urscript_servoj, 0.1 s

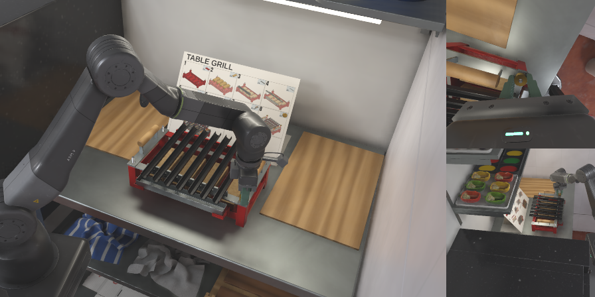R joints 57 46 69 0 65 25, 319 -528 111, 0 0 -100, -99 -14 0, 26. Torso joints 470. Base. Camera -566 -554 982, 78 8 -62, 15 -99 6
servoj([1.0028, 0.8099, 1.1971, -0.0016, 1.1320, 0.4318])
rq_move(194)
set_torso([0.470])
set_base([0.000, 0.000, 0.0000])

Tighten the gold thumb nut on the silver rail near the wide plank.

servoj([1.0039, 0.8093, 1.1982, -0.0017, 1.1335, 0.8843])
rq_move(255)
set_base([0.000, 0.000, -0.0001])
